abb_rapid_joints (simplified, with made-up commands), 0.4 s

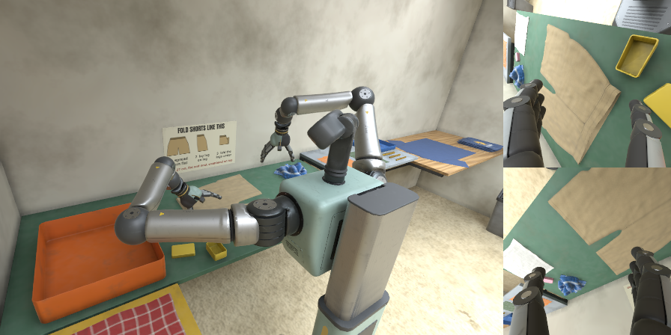R joints 150 21 -124 107 -74 35 108, 518 -160 336, 22 -15 -96, 57 82 0, 126, tips 0 -75 145, 23 74 147, 0 74 147, -23 74 147. L joints 83 68 -75 107 -71 30 63, 498 225 167, 1 -64 -77, -27 74 -62, 126, tips 0 76 145, 23 -74 147, 0 -74 147, -23 -74 147. Torso joints 666. Base. Camera -414 632 830, 75 -52 -42, -54 -84 7
T_ROB_R: MoveAbsJ [149.7,21.2,-124.2,106.5,-73.9,35.4,108.4], v10, fine, tool0;
T_ROB_R: g_MoveTo 126.1;
T_ROB_R: Set_thumb [0.0,-75.3,145.1];
T_ROB_R: Set_index [23.0,73.6,146.7];
T_ROB_R: Set_middle [0.0,73.6,146.7];
T_ROB_R: Set_ring [-23.0,73.6,146.7];
T_ROB_L: MoveAbsJ [83.4,67.7,-74.7,107.2,-71.5,29.5,62.6], v10, fine, tool0;
T_ROB_L: g_MoveTo 126.1;
T_ROB_L: Set_thumb [0.0,75.7,144.9];
T_ROB_L: Set_index [23.0,-74.1,146.5];
T_ROB_L: Set_middle [0.0,-74.1,146.5];
T_ROB_L: Set_ring [-23.0,-74.1,146.5];
Set_torso [665.6];
Set_base [0.0,0.0,0.0];

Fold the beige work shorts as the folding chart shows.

T_ROB_R: MoveAbsJ [149.7,21.2,-124.2,106.6,-73.9,35.3,108.5], v10, fine, tool0;
T_ROB_L: MoveAbsJ [98.7,57.0,-90.6,107.0,-71.9,29.3,63.3], v200, fine, tool0;
